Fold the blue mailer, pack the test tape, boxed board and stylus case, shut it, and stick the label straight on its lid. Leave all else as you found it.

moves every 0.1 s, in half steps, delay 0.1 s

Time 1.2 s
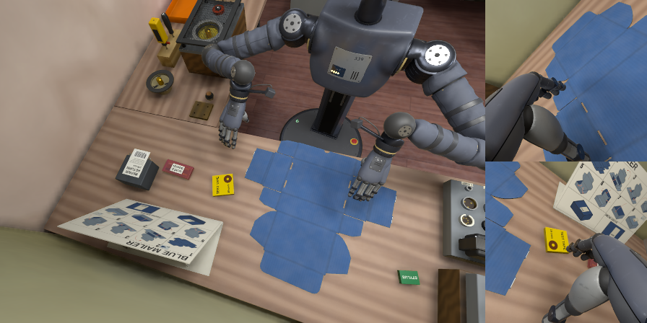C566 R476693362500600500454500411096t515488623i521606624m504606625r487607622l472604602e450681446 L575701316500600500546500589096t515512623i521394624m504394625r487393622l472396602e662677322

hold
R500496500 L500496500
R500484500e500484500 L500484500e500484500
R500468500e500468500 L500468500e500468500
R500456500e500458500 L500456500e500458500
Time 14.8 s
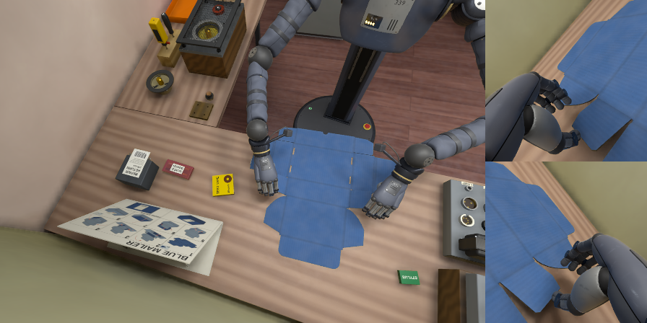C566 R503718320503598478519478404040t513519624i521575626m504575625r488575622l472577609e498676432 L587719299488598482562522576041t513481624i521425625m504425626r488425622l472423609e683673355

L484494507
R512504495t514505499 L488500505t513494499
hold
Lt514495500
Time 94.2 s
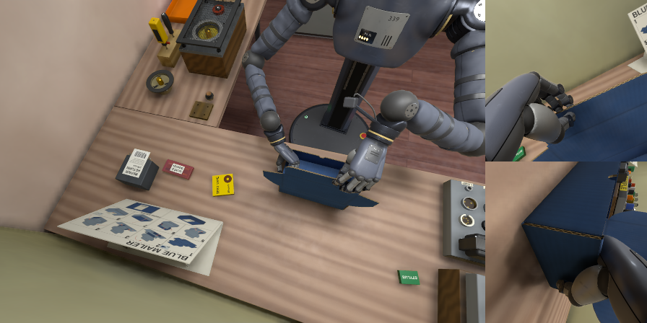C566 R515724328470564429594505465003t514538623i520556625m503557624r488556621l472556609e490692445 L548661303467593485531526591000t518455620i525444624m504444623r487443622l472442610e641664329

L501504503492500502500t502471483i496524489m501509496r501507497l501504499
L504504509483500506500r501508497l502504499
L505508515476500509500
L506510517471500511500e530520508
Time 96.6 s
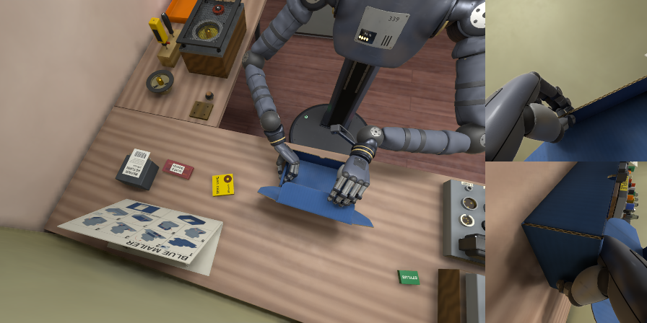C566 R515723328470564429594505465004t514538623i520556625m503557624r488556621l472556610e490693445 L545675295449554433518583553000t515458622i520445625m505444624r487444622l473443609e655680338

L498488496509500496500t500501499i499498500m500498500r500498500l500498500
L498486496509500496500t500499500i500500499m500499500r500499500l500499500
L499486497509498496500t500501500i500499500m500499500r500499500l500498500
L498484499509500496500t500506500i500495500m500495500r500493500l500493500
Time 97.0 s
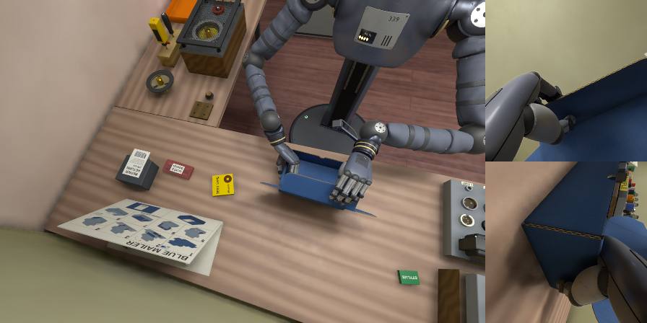C566 R515724328470564430594505465004t514538623i520556625m503557624r488556621l472556610e490693445 L546671296450559436520579558002t515459622i520443625m505443624r487443622l473442609e654678336

L502482504t500513501i501490500m500492501r500491499l500492500
L508482507503500499500t500512502i501494500m499495501r500493499
L512484511503500499500t500514502i501493500m499493501r500493500l500492500
L513484514t500507501e507488495
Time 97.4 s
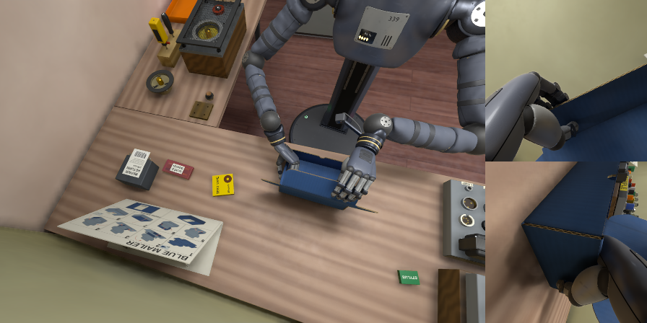C566 R515724328470564429594505465004t514538623i520556625m503557624r488556621l472556610e490692445 L547667298451562438521577560021t515471623i521435625m505436625r487434621l473434609e654676335

L513484514t500505500i500494500m500493500r501494500l500493500
L513484514t500502500
L511486513t500503500i500496500m500496500r500496500l500496500
L508490507r500498500
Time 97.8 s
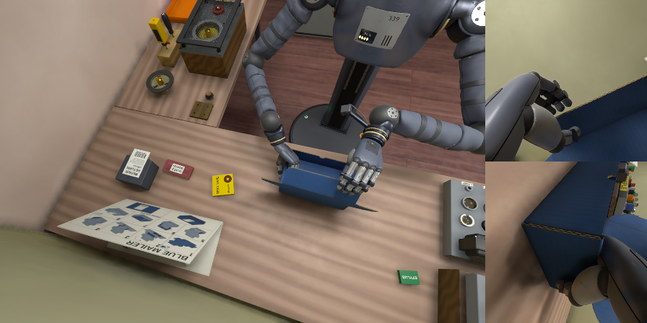C566 R515724328470564429594505465004t514538623i520556625m503557624r488556621l472556610e490692445 L550663302451562439521577561034t515478624i521429625m504429625r488428622l473426609e656674334

L502496501
hold
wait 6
R500526500
R500528500e509498505 Le502492501
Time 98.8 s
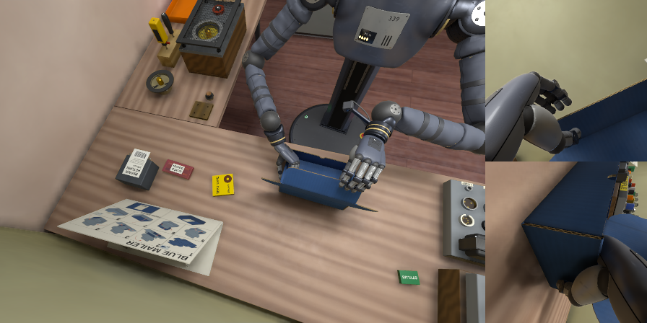C566 R515724328470564430594505465004t514538623i520556625m503557624r488556621l472556610e490692445 L551662303451562439521577561037t515479624i521427625m504427625r488427622l473425609e657674334

Re511490504 Le504486505
Re511482504 L499504495e505482507
R500526500e511482504 Le504484509
Re511484504 Le505486507
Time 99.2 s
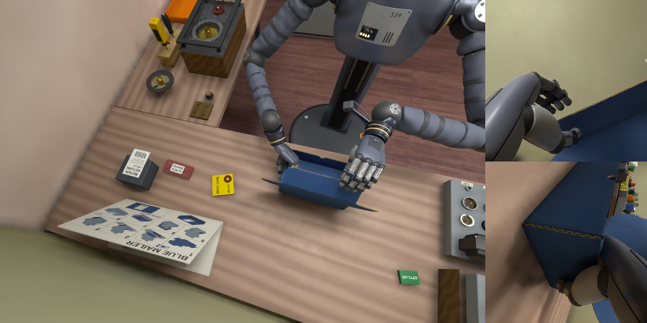C566 R515724328470564430594505465004t514538623i520556625m503557624r488556621l472556610e491690445 L551661303451562439521577561037t515479624i521427625m504427625r488427622l473425609e658671335

L496504495
hold
hold
hold
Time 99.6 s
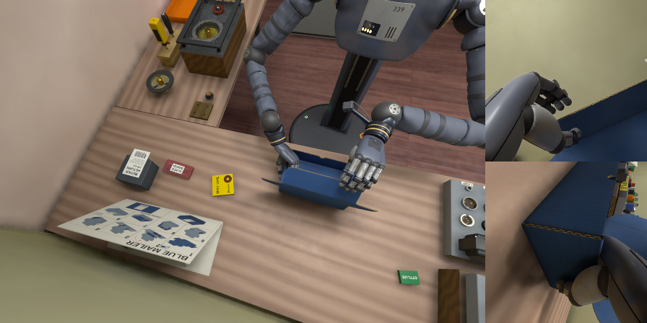C566 R515724328470564429593505465004t514538623i520556625m503557624r488556621l472556610e492687446 L551662303451562439521577561037t515479624i521427625m504427625r488427622l473425609e658670336

R500524500 L499500497
R499520497500500500500 L503496502
R499514495 L509490508
R498510492498500499500 L510488510
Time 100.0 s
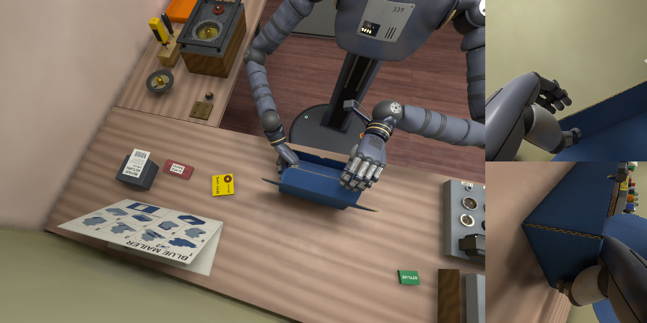C566 R515723328470564430593505465004t514538623i520556625m503557624r488556621l472556610e492687446 L552661304451562439521577561037t515479624i521427625m504427625r488427622l473425609e658670336

R496506491499502497500 L510488510
R484504500498504499500 L507492504
R472504512498506499500 L502498501
R459506523498508499500
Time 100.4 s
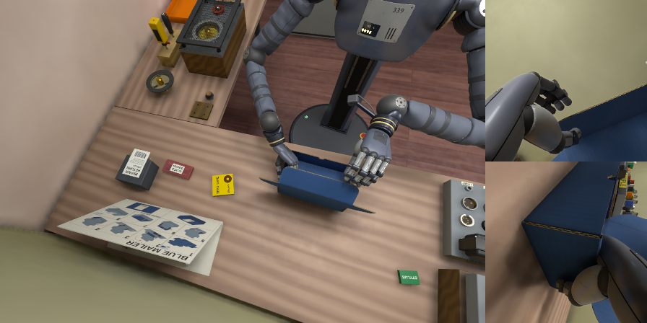C566 R513723328469564430593504463004t515538623i520557625m503557624r488556621l472556609e492687446 L554658306451562439521576561037t515479624i521427625m504427625r488427622l473425609e660669336

R450506531500508500500
R443506534500510500500
R444506532500510500500
R454506527500508500500
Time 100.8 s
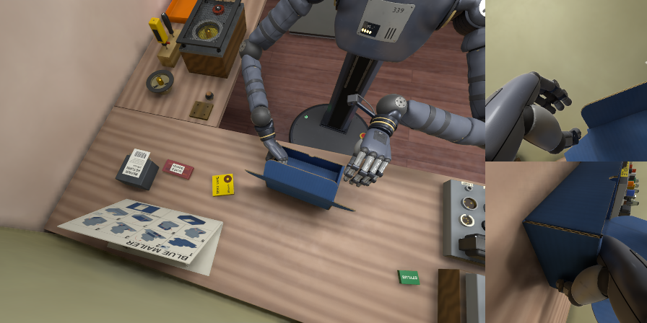C566 R503723334465564432590503457004t515538623i520557625m503557624r488556621l472555609e488684452 L554658306451562439521576561037t515479624i521427625m504427625r488427622l473425609e660669336

R465506521500506500500
R479506513
Rt503528486m501493497r500497499
hold
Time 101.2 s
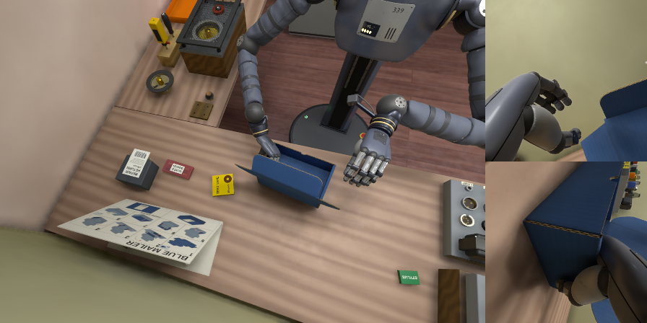C566 R497723337463564433589503454004t515538623i520557625m503557624r488556621l472555609e486682457 L554658306451562439521576561037t515479624i521427625m504427625r488427622l473425609e660669336

hold
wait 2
L499498502
hold
L499498502
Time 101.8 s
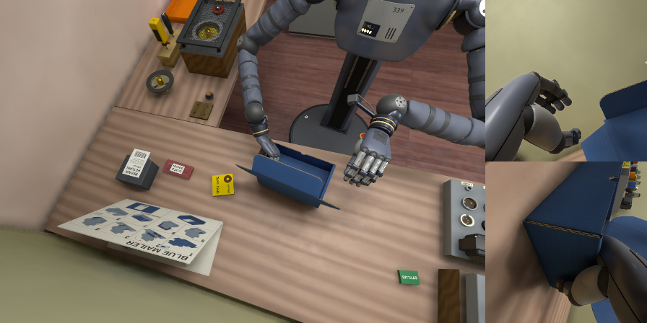C566 R497723337463564433589503454003t514538623i520557625m504557624r487556621l472555609e486682457 L554658306451562439521576561037t515479624i521427625m504427625r488427622l473425609e660669336

hold
hold
hold
B506500503
B519500508
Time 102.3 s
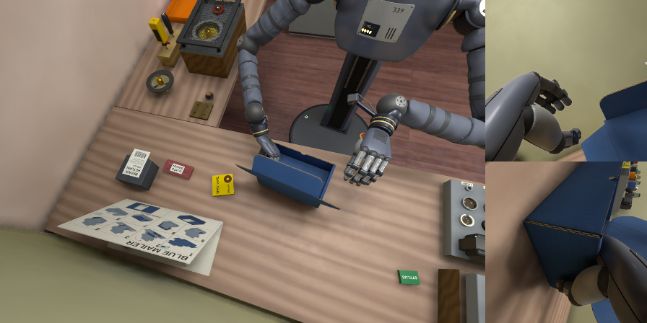C566 R497723337463564433589503454003t515538623i520557625m504557624r487556621l472555609e486682457 L554658306451562439521577561037t515479624i521427625m504427625r488427622l473425609e660669336

B535500516
B547501522
R500506488 L498508487 B554501526
B556501526
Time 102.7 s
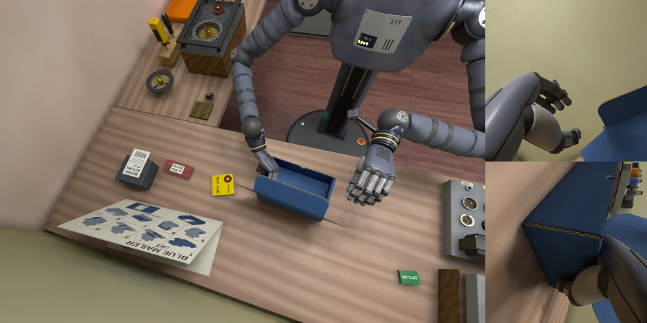C566 R495723318466564431591504458004t514538623i520557625m504557624r487557622l472556610e480682440 L554658289454562436518577562037t515479624i521427625m504427625r488427622l473425609e658669326

B553501524
Rt503528487r501495498l501498499 B545501521
R499504502 B533501515
R500504504 L500498504 B518500508
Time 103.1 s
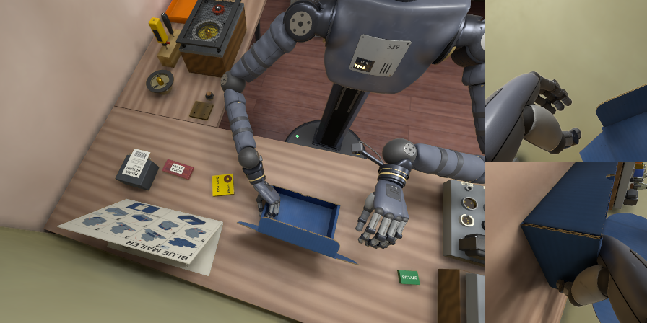C566 R495723291471564429593504465004t514538623i520556625m504557624r487557622l472556609e471682411 L556658266459562434514576563037t515479624i521427625m504427625r488427622l473425609e658669310

hold
hold
hold
hold
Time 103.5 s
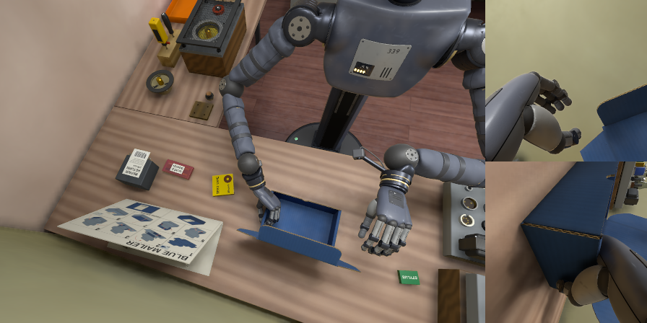C566 R496723288471564429594504465004t514538623i520556625m504557624r488556622l472556609e470682405 L556658265459562433513577563037t515479624i521427625m504427625r488427622l473425609e657669307

hold
hold
hold
R499500495 L510508494504500498500t500501500i500499500m500499500r500499500l500499500
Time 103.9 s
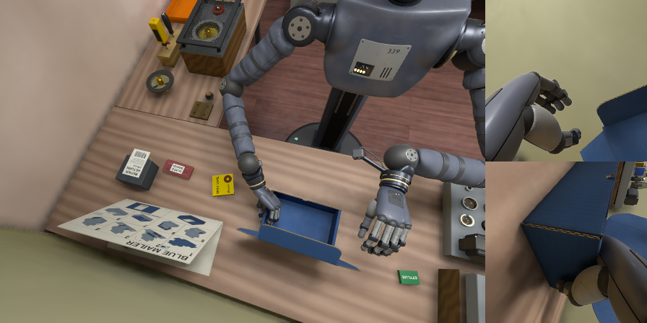C566 R496723288471564429594504465004t514538623i520556625m504557624r488556622l472556609e470682405 L556658264459562433513576563037t515479624i521427625m504427625r488427622l473425609e657669307

R500500493498502499500 L523520488510498494500t500503500i500497500m500497500r500497500l500497500
R503500499 L541536477519496490500
R506500513 L558550469526494487500t500504500i500496500m500496500r500496500l500496500
R506500522 L566556466530494485500e553474505
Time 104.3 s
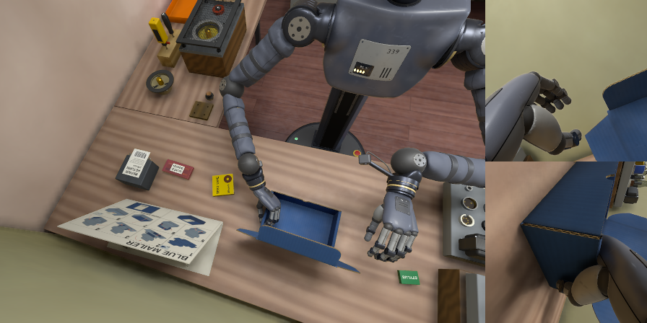C566 R496723288471564429593503465004t514538623i520556625m504557624r488556622l472556609e470682405 L563664261464571439516569571042t515482624i521425625m504425625r488424622l473422609e662668308

R506500522t503525488i500485493m500494497r500496499 L567558467531494483500t500504500i500496500m500496500r500496500l500496500
Rt502519492i500488495m500496498r500497499l501499500 L567558465531494483500
R501500503t501513495i500492497m500497498r500498499 L568560463532494484500t500504500i500496500m500496500r500496500l500496500
Rt500505499i500497500m500499500r500499499l500499500 L568560463532494484500
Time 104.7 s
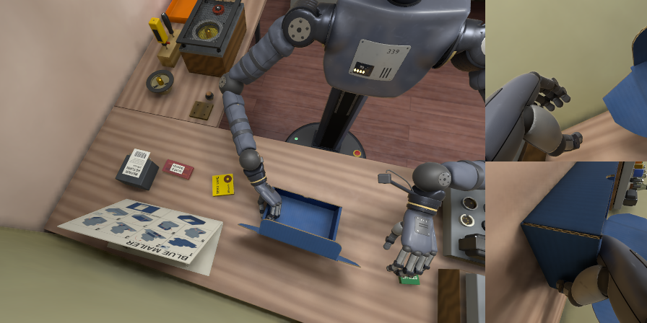C566 R497723291471564429593503464004t514537623i520556625m503557624r487556622l473556609e469682408 L578677255475586456519549585050t515486624i521421625m504420625r488420622l473418609e672663309

Rt500499500i500501500m500501500r500501500l500501500 L568558463531494483500t500504500i500497500m500497500r500497500l500497500
Rt500498500i500502500m500502500r500503500l500502500 L565558464531494483500i500497500m500497500r500497500l500498500e522474501
Rt500501500i500500499m501500500r500501500l500501500 L565560464531494483500t500504500i500497500m500497500r500497500l500497500
R500496500503502499500t500500499i500501500m500501500r500501500l500502500 L568560463531494483500t500503500i500496500m500497500r500497500l500499500
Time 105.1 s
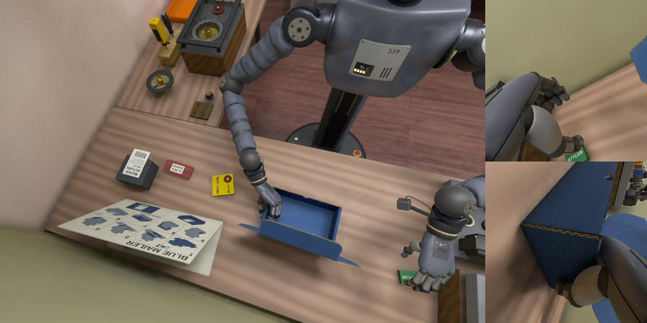C566 R497723291471564429593503464009t514535624i520558625m503559624r487558622l473557609e469682408 L593691248488597477519525595058t515490624i521417625m504417625r488416622l473414609e679658311

R502488501507504500500t500496500i499505500m500505500r500505500l500506500 L564564465530494485500t500503500m500497500r500497500l500497500
R503474502514504499500t500491500i500509500m500508500r500509500l500509500 L554568471524494486500t500503500i500497500m500497500r500497500l500499500
R503458506519504499500t501494501i501506500m500505501r500506500 L540570479518496489500l500499500
R506436517518504497500t501494501i501505501m500505501r500506500l500508500 L520560489510498494500l500499500
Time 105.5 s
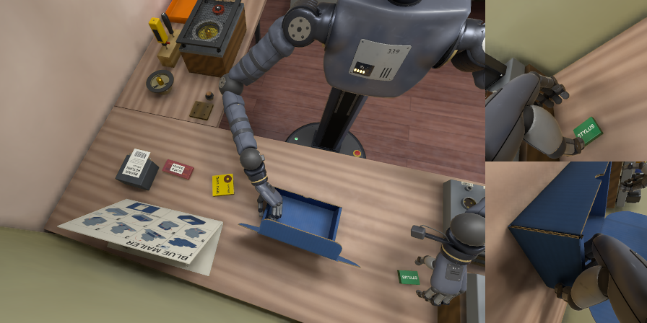C566 R497718292469571437592507462022t514528624i520566625m504565625r487566622l473565609e468681406 L607707241499600499517501599066t515493624i521413625m504413625r488412622l472411609e679657311

R511422529516504496500t501496500i501504500m500504500r500504500l500507500 L506542497
R507422536513504494500t500496500m500504500r500504500l500506500 L501522503
R501432535511506493500
R490456529509510492500t500496500i500504500m500504500r500504500l500504500
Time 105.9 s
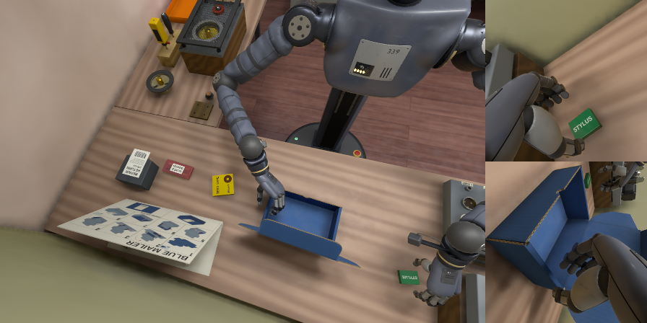C566 R498704298470577444591507460029t515524624i521569625m504569625r487570622l473572609e465676406 L608713241500600500516500599066t515494624i521413625m504413625r488412622l472410609e679659311

R481476521508516491500t500496500i500504500m500504500r500504500l500504500
R476490518509518489500t500495500i500505500m500505500r500505500l500505500
R472496516507520488500m500504500
R472502516507520488500t500495500i500505500m500505500r500505500l500504500 L500498500
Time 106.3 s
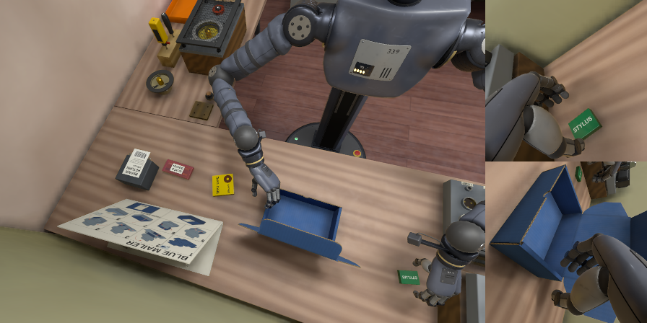C566 R494699303470583453587503450039t515520624i521574625m504574625r487574622l473577609e462672409 L608713241500600500516500599066t515494624i521413625m504413625r488412622l472410609e679659311

R470502515507520488500l500503500
R470502512507520488500t500495500i500505500m500505500r500505500l500505500
R471504513506522490500
R470504515506522490500t500495500i500505500m500505500r500505500l500505500e501500519
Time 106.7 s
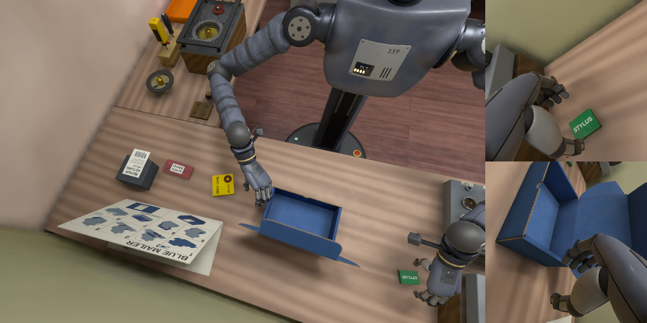C566 R488700307471588462578499438049t515515624i521579625m504579625r487580622l473582610e460670413 L608713241500600500516500599066t515494624i521413625m504413625r488412622l472410609e679659311

R470502515505520487500i500503500 L500500500
R470504515507520488500t501494500i500505500m500505500r500505500l500505500
R470504515506520490500t501497500i500503500m500503500r500503500l500502500
R471502513506520490500t500494500i500505500m500505500r500505500l500504499
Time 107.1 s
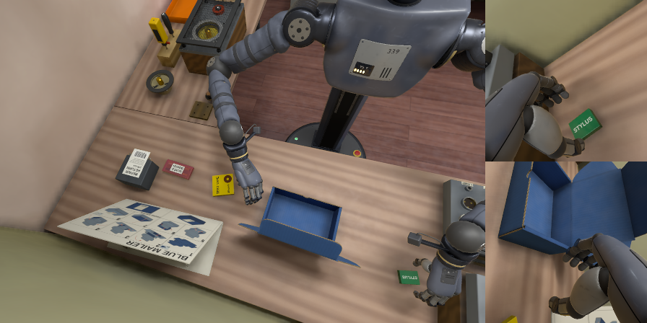C566 R481701310474592471567496426059t515510624i521584625m504584625r487585622l472588610e460669416 L608713241500600500516500599066t515494624i521413625m504413625r488412622l472410609e678659311

R471502513507520488500t500497500i500503500m500503500r500503500
R470504515507520488500t500494500i500505500m500505500r500505500l500504499
R469504514506520490500t500497500i500503500
R469502514506520490500t500494500i500506500m500506500r500506500l500505498
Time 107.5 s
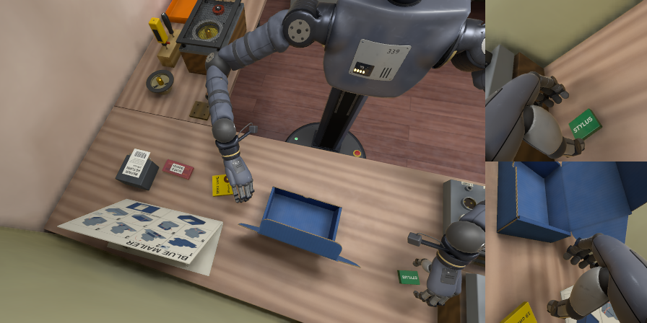C566 R475702314478595479555494416069t515505624i521589625m504589625r487590622l472591608e459667420 L608713241500600500516500599066t515494624i521413625m504413625r488412622l472410609e678659311

R470502515507520488500t500497500i500503500m500503500r500503500l500503499
R470504515507520488500t500494500i500506500m500505500r500505500l500505498
R470504515507520488500t500497500i500503500
R469502514506520490500t500494500i500506500m500506500r500506500l500505498
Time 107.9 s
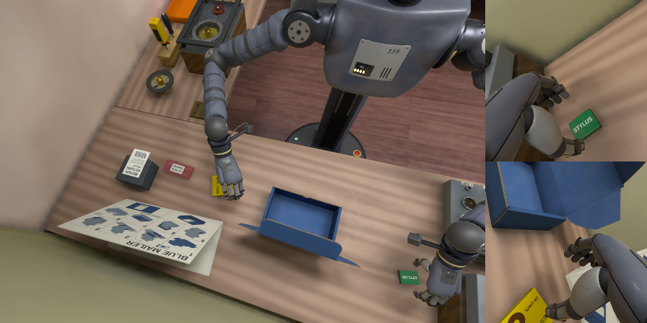C566 R469703317484598487541494409080t515499624i521595625m503594625r487595622l472596607e458665422 L608713241500600500516500599066t515494624i521413625m504413625r488412622l472410609e678659311

R469504514506522490500t500497500i500503500m501504500r500503500
R469504517507522488500t500495500i500505500m501505500r500505500l500504498
R469504517507520488500
R469504514506520490500t500495499i500505499m500505500r500506500l499504498
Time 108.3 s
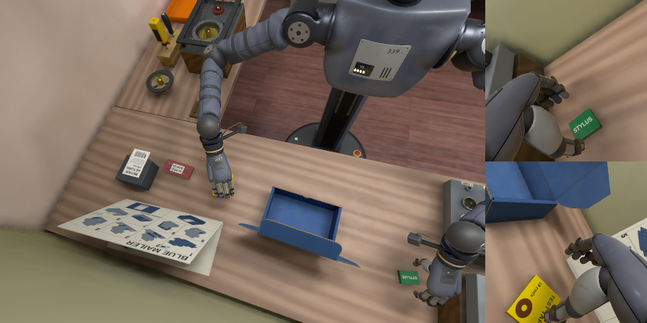C566 R462703320491599494525496403092t515494624i521600625m504600625r487600622l473600605e458664425 L608713241500600500516500599066t515494624i521413625m504413625r488412622l472410609e678659311

R471510513506520490500
R471522513506518490500t500496499i500504499m500505500r501505500l500503498
R475532511505516491500
R486538508503510495500l500502499
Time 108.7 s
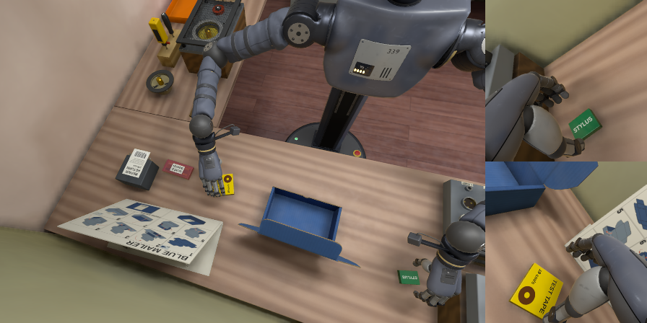C566 R456707323499600499511499401096t515489623i521606624m504605625r487606622l472602603e458663427 L608713241500600500516500599066t515494624i521413625m504413625r488412622l472410609e678659311

R496538502
R502524501
hold
hold
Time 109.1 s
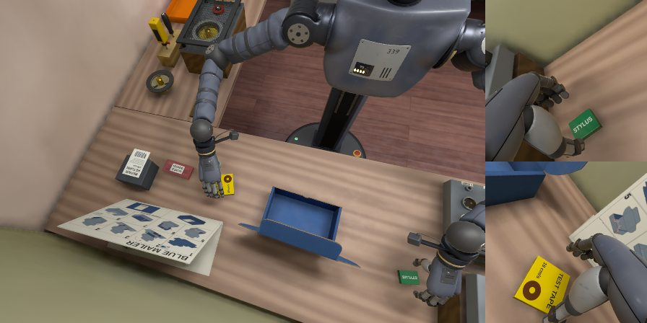C566 R455713324500600500509500400096t515488623i521606624m504606625r488607622l472604602e459665427 L608713241500600500516500599066t515494624i521413625m504413625r488412622l472410609e678659311

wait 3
R499498502
R501496503 L502500501
R501496503
R501498503
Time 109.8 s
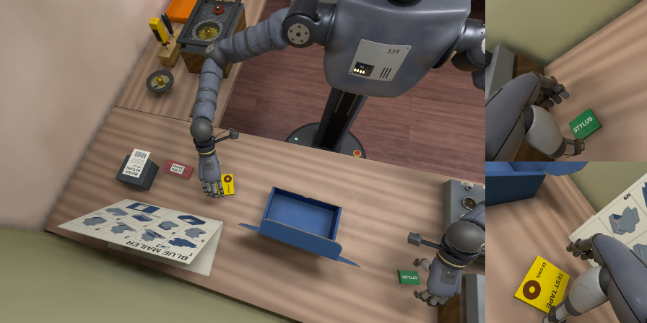C566 R455713324500600500509500400096t515488623i521606624m504606625r488607622l472604602e459665427 L608713241500600500516500599066t515494624i521413625m504413625r488412622l472410609e679659311

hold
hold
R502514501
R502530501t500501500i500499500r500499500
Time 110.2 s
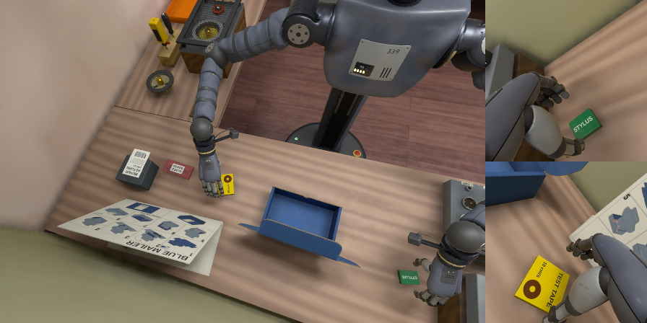C566 R455714325500600500509500400096t515488623i521606624m504606625r488607622l472605602e459665428 L608713241500600500516500599066t515494624i521413625m504413625r488412622l472410609e679659312

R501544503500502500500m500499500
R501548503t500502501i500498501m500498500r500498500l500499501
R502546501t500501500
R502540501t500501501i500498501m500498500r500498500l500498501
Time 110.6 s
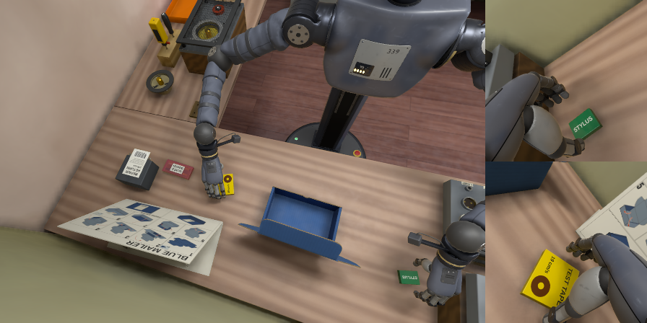C566 R455722325500600500508500400096t515490623i521605624m504605625r488606622l472604603e461668428 L608713241500600500516500599066t515494624i521413625m504413625r488412622l472410609e679659312

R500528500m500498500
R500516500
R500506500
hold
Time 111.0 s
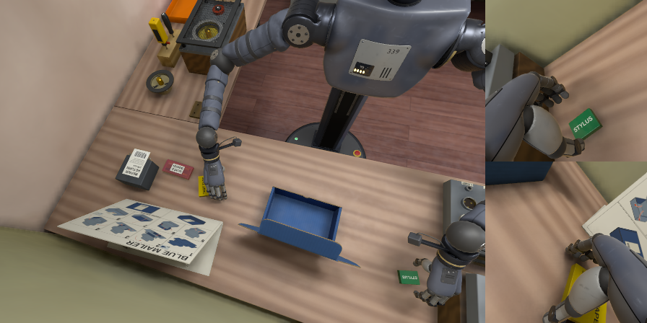C566 R455727325500600500508500400096t515490624i521603625m504603625r488604622l472602603e462671427 L608713241500600500516500599066t515494624i521413625m504413625r488412622l472410609e679659312

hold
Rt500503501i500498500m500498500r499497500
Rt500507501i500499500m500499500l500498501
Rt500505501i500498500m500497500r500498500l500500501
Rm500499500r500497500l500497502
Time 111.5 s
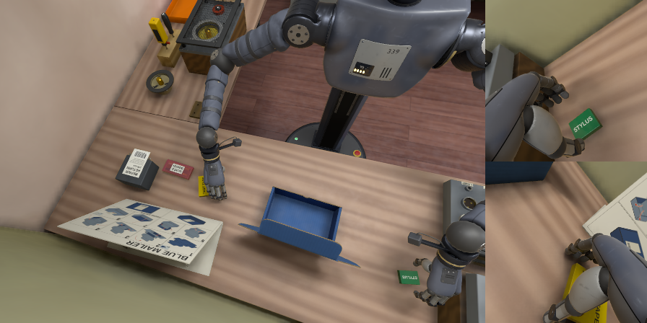C566 R455728325500600500508500400093t515493624i521601625m504602625r487602622l472602603e463671427 L608713241500600500516500599066t515494624i521413625m504413625r488412622l472410609e679659312

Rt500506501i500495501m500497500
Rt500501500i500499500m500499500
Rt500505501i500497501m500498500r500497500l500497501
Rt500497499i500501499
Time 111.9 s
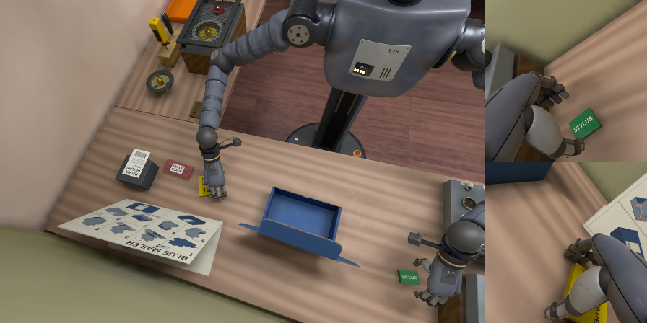C566 R455728325500600500508500400085t515499625i521598626m504600625r487599622l472599605e463671427 L608713241500600500516500599066t515494624i521413625m504413625r488412622l472410609e679659312

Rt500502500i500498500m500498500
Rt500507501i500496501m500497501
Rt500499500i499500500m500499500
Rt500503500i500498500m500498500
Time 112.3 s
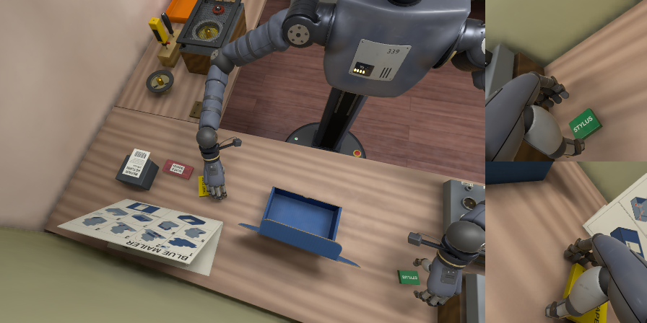C566 R455728325500600500508500400079t515502626i521596626m504597626r487597622l472597606e463671427 L608713241500600500516500599066t515494624i521413625m504413625r488412622l472410609e679659312

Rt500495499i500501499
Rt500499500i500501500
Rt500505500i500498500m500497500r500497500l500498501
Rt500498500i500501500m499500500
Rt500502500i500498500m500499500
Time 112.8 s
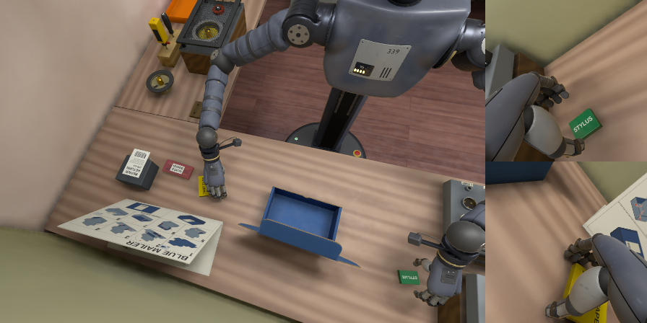C566 R455727325500600500508500400077t515502625i521595626m504595625r487595622l472596606e463671427 L608713241500600500516500599066t515494624i521413625m504413625r488412622l472410609e679659312

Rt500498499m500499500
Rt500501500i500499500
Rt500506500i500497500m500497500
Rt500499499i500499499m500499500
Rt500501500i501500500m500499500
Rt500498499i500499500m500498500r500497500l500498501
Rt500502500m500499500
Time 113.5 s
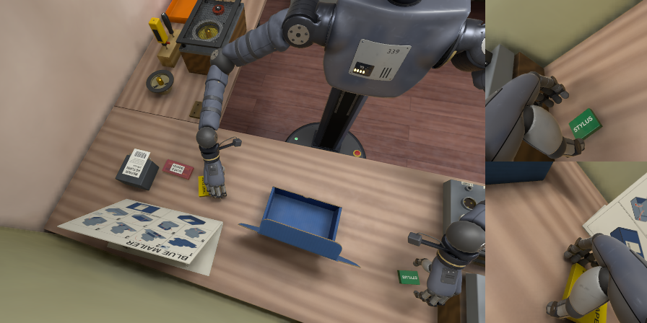C566 R455727325500600500508500400075t515503625i521593625m504593625r487594622l472595607e463671427 L608713241500600500516500599066t515494624i521413625m504413625r488412622l472410609e679659312

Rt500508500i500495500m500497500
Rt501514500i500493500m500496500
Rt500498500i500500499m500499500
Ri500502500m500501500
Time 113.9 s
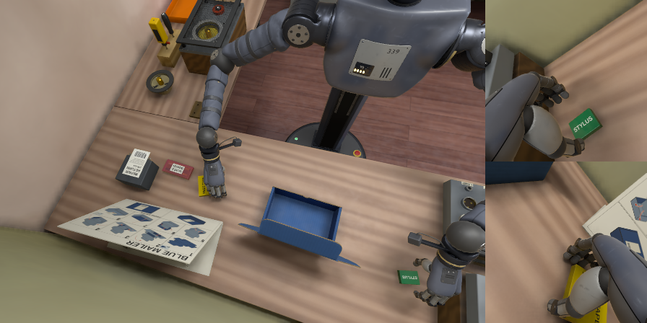C566 R455728325500600500508500400061t515512625i521587626m504589625r488591622l472593608e463671427 L608713241500600500516500599066t515494624i521413625m504413625r488412622l472410609e679659312

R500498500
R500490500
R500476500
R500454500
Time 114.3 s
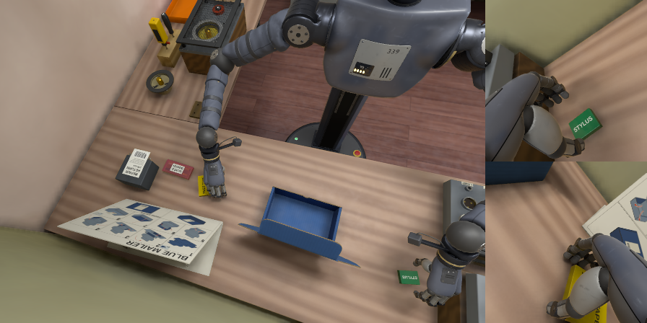C566 R455727325500600500508500400072t515504625i521591626m504590625r488591622l472593608e462671427 L608713241500600500516500599066t515494624i521413625m504413625r488412622l472410609e679659312

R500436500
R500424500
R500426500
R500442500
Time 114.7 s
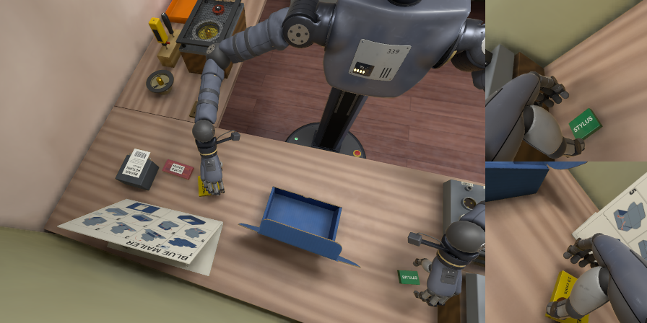C566 R455714325500600500508500400072t515503625i521591626m504590625r488591622l472593608e459665428 L608713241500600500516500599066t515494624i521413625m504413625r488412622l472410609e679659312

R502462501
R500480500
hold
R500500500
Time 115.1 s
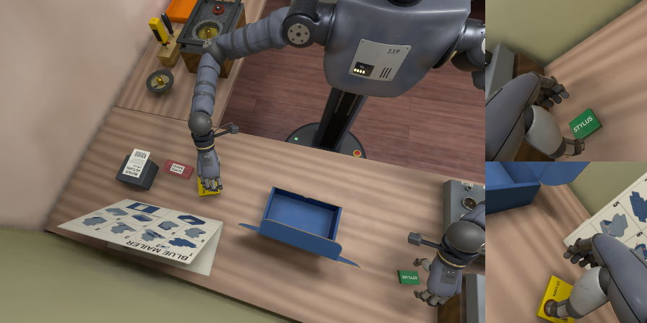C566 R456705325500600500508500400072t515503625i521591626m504590625r488591622l472593608e457661428 L608713241500600500516500599066t515494624i521413625m504413625r488412622l472410609e679659312

R500500500
Rt500498500i500502500m500502500r500502500l500502499
R495504501
R487506502t500496500i500504500m500504500r500504500l500503499
R483508502500498500500l500501500
R479510500t500495500i500504500m500505500r500505500l500503499
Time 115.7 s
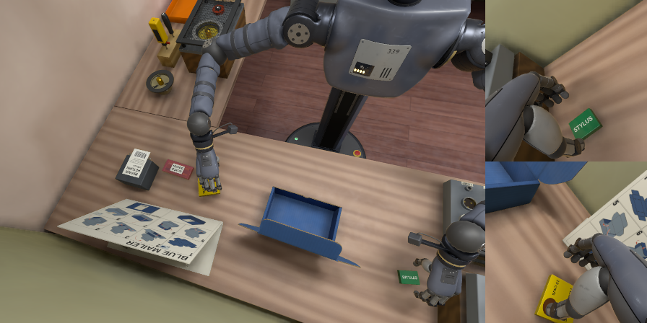C566 R454706325500600500508500400076t515501625i521593626m504593625r487593622l472595607e457661428 L608713241500600500516500599066t515494624i521413625m504413625r488412622l472410609e679659312

R478512501500498500500
R480510502t500495500i500505500m500505500r500505500l500504498
R480510502500498500500
R478510501t500496500i500504500m500505500r500504500l500504498
